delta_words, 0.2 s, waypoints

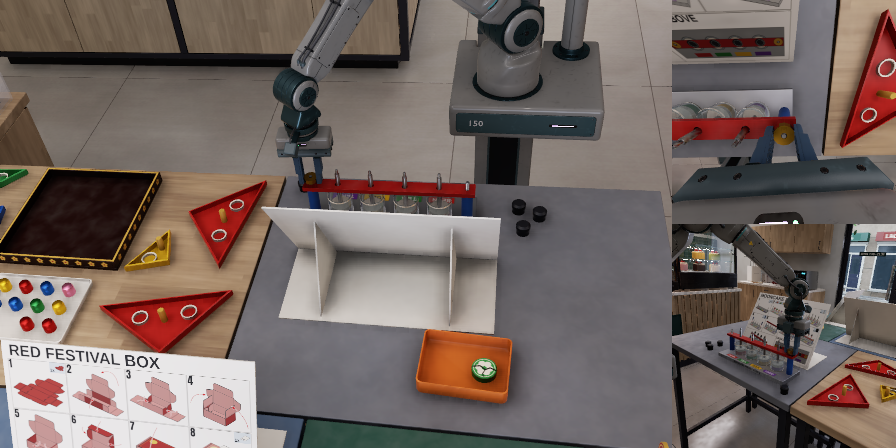R -166 1085 1271, 1 100 -1, -99 1 11, 27. Base. Camera 1202, -7 69 72, 99 10 0

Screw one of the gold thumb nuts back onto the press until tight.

R left 1 up 1 tipaway 1 cw 43 close 27 B500500500
